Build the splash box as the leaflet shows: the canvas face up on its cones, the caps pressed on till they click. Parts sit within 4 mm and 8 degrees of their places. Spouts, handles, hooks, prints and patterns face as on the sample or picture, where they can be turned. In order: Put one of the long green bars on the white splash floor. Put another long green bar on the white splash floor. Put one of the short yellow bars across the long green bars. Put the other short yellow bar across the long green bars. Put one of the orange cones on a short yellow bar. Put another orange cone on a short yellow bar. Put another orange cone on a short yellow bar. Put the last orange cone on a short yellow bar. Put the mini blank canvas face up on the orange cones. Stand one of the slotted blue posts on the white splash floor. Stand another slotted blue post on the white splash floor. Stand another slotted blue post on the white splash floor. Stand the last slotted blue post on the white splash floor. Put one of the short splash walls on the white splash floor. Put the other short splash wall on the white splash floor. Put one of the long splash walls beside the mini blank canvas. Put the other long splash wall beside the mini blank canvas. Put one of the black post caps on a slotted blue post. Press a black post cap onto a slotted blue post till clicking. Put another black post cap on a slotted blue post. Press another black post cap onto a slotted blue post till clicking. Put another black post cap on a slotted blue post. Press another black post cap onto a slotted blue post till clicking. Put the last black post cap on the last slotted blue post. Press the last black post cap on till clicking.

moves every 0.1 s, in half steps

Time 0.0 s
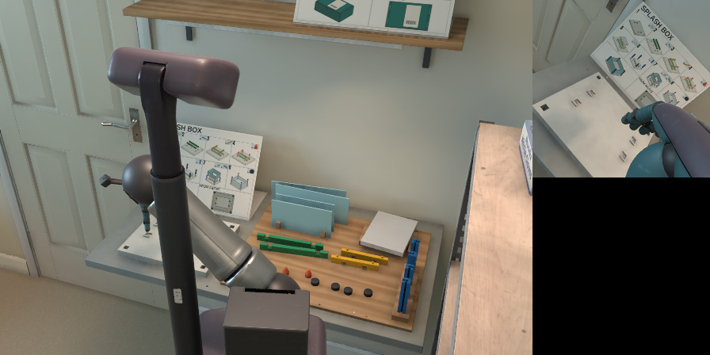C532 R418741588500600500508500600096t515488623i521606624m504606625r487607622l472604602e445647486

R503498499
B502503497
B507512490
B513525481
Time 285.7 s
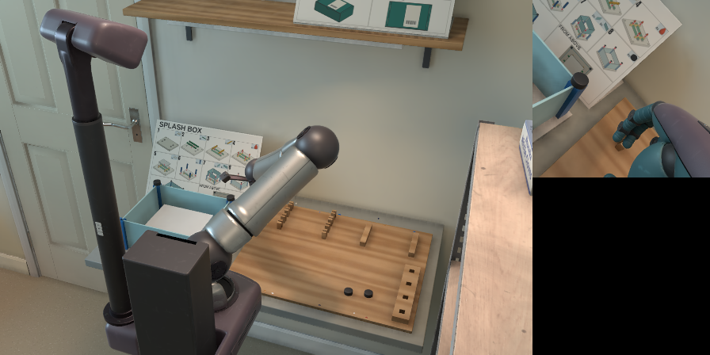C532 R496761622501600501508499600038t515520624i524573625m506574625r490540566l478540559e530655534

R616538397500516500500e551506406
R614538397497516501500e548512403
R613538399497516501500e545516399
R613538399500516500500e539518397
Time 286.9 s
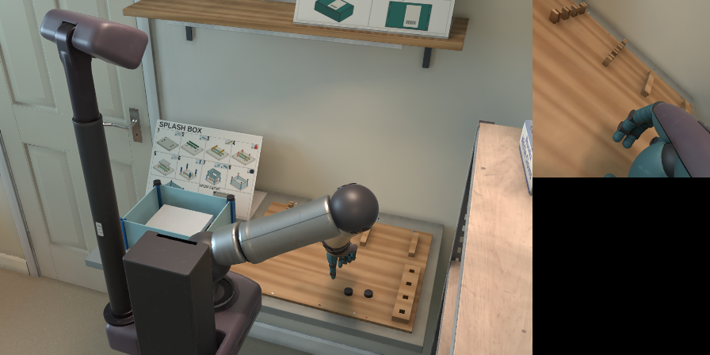C532 R553781572500600500533500595038t515520624i524573625m506574625r490540566l478540559e545664486

R567534439500506500500
R545528457500504500500
R523518477
hold
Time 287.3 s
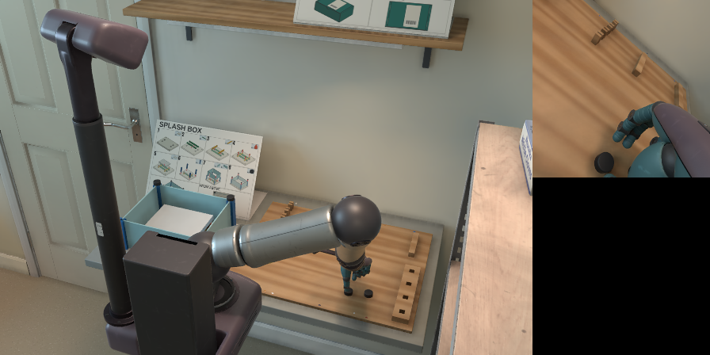C532 R561785565500600500535500594038t515520624i524573625m506574625r490540566l478540559e546667480

hold
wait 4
R496498501
hold
hold
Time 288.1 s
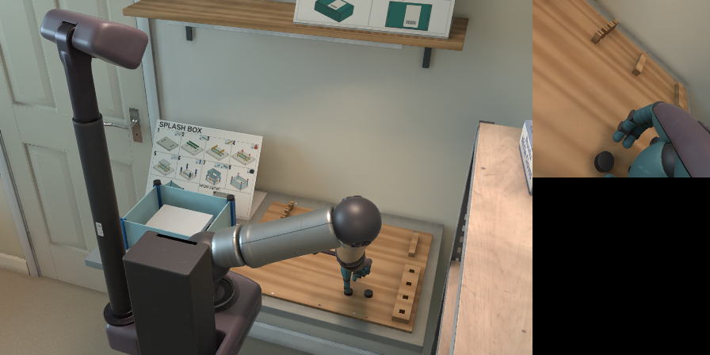C532 R561785565500600500535500594038t515520624i524573625m506574625r490540566l478540559e546668480

hold
R497512501
R497526501e512528496
R497536501
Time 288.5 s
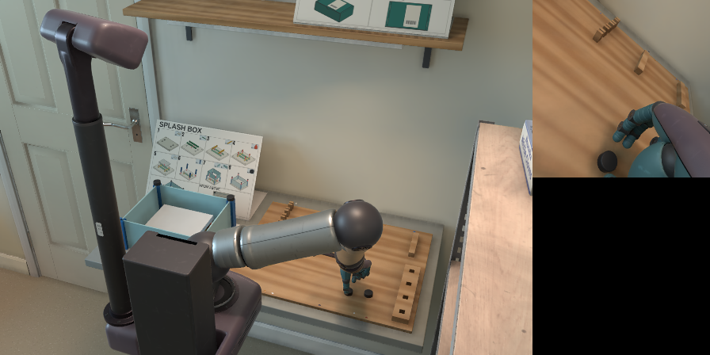C532 R561788565500600500535500594038t515520624i524573625m506574625r490540566l478540559e547670480

R498536499
R498524499
R498512499
hold
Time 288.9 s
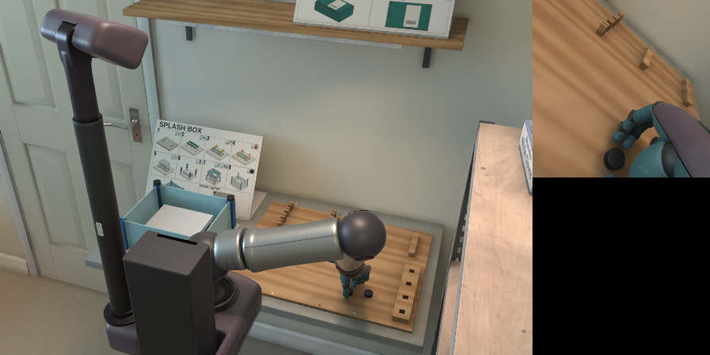C532 R561792565500600500535500594038t515520624i524573625m506574625r490540566l478540559e549675479

Rt500506500i500494500m500495500
Rt500512500i500488500m500489500
Rt500512500i500488500m500489500
R498500499t500502500i500499500m500498500
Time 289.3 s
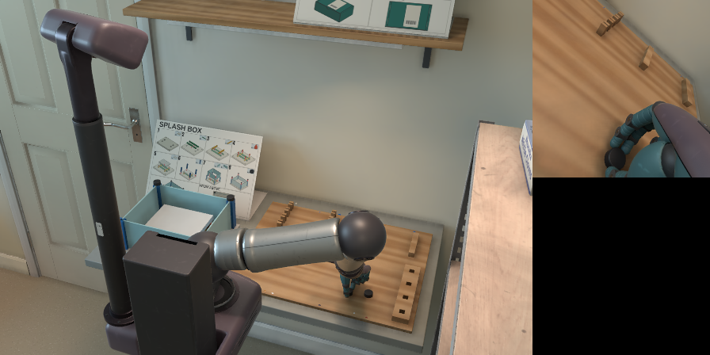C532 R561792565500600500535500594021t515528625i524563626m506565625r490540566l478540559e549676479

Rt501504498i499499499m500500499r500500499
Rt501509497i499497498m500498498r500500497l501500498
Rt501512497i499494498m500495498
Rt501510498r500500497l501501497
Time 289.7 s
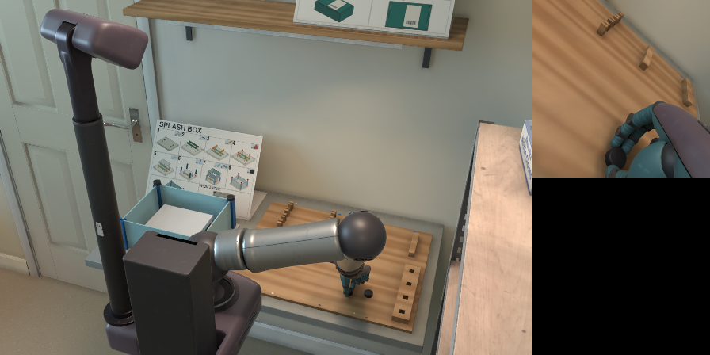C532 R561792565500600500535500594019t515530624i523564625m506565624r490540564l479540557e549676479

Ri499494499r500500497
Rm500495499r500500497l500500498
Rr500500497l500500498
Rt501510497r500500497l500500498
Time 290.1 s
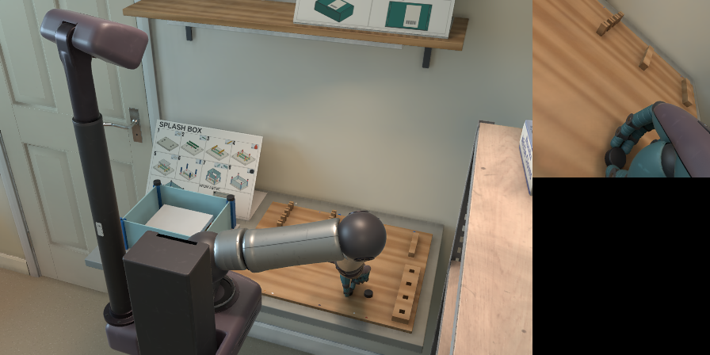C532 R561792565500600500535500594019t515530624i523564625m506565625r490540560l479540555e549676479

hold
R496490499r500501497l500501498
R496474499
R484452503
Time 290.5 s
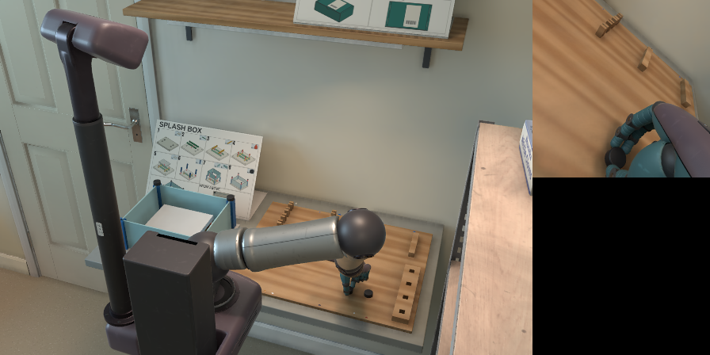C532 R561790565500600500535500594019t515530624i523564625m506565625r490541557l478541552e549674479

R461432509500496500500r499501499l500501498
R429424519500494500500
R395424530500490500500e471436515
R372432537500488500500t500510497r500501499e479452518
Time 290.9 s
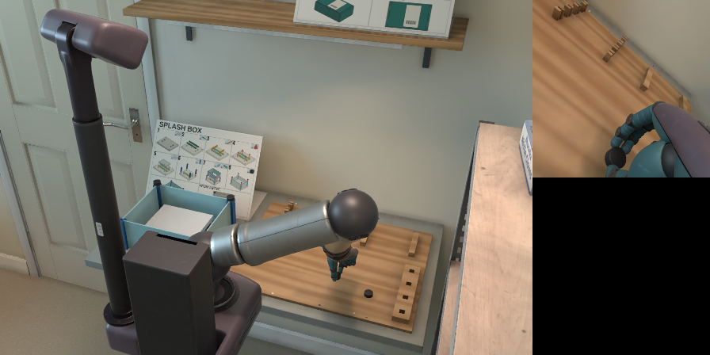C532 R551779568500600500532500595019t515530624i523564625m506565625r490542556l478542551e544664480

R358442540500486500500e487468525
R352452540500484500500e495482532
R349458541500484500500e501492543
R349462541500482500500e505498557
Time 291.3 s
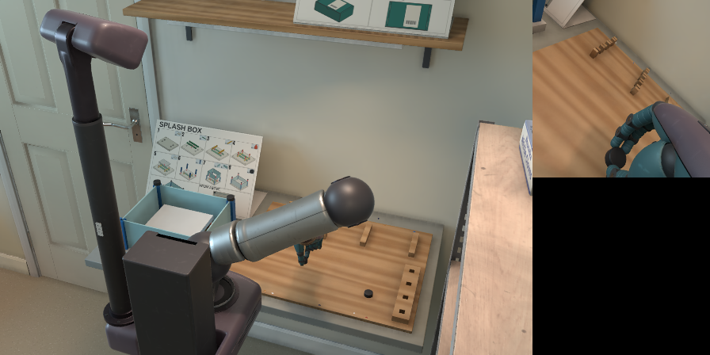C532 R524770576500600500523500597019t514530624i523564625m506565625r490543556l478542551e543660485

R348464543500482500500e506500572
R348466543500482500500e504500589
R346466542500482500500e499498602
R347466540502480501500e489496613
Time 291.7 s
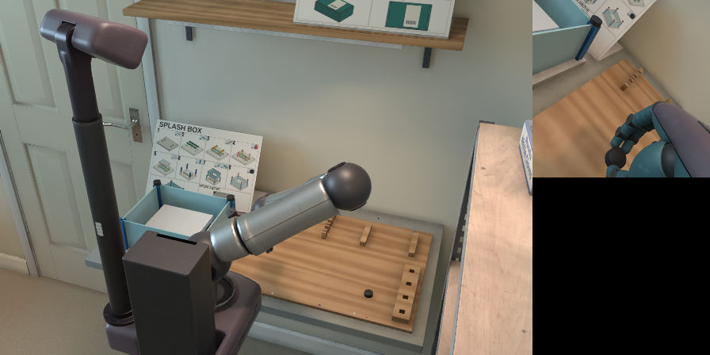C532 R499764584501600500512500599019t514530624i523564625m506565625r490543556l478542551e543659499

R347466540501480503500e478494620
R347466540501480503500e467494626
R347466540499480502500e457494629
R347466540500480500500
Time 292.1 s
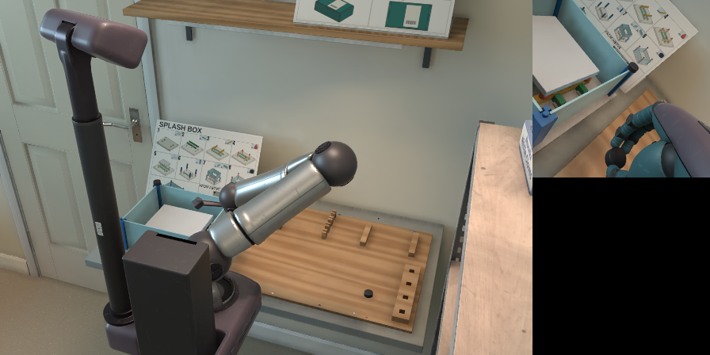C532 R473758591500600500501500600019t514530624i523564625m506565625r490543556l478542551e539658520

R347466540500480500500
R347466540502480501500
R347464540502480501500
R349464541502480501500
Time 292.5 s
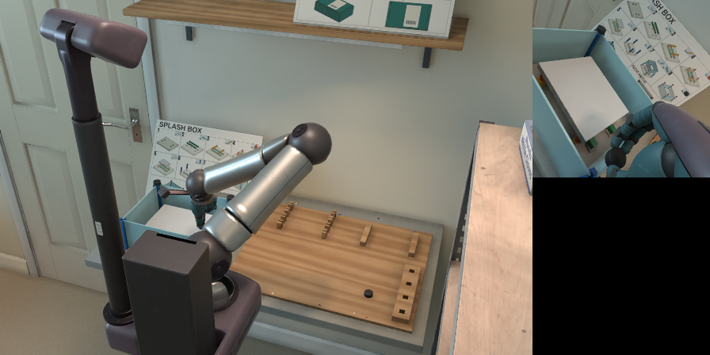C532 R448753598500600501489499599019t514530624i523564625m506565625r490543556l478542551e527657541

R349464541502480501500e409506599
R349466541499482502500e405512593
R349466541499482502500e401516585
R347470540499482502500e394518581
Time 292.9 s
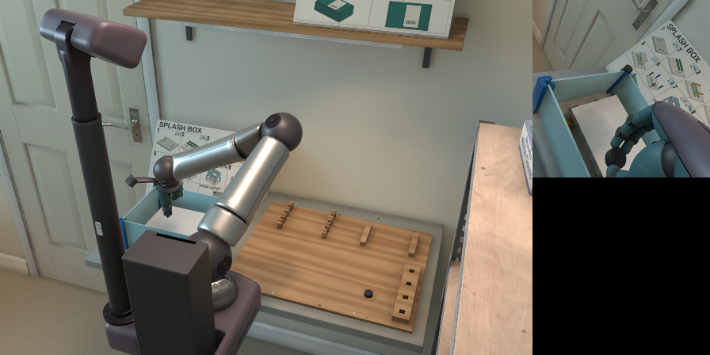C532 R422747606500600500478500598019t514530624i523564625m506565625r490543556l478542551e511658557

R347476540502484501500e390524575
R350488539502484501500e387532572
R357504537502486501500e387542565
R376524532502488501500e397548556
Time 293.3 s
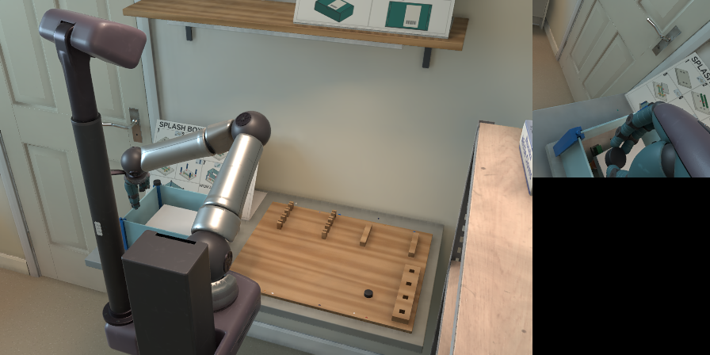C532 R397746613500600500470500595019t514530624i523564625m506565625r490543556l478542551e492663569

R399546525502490501500e413554547
R433558516
R462558510501496503500t501509498m500495498
R484546503
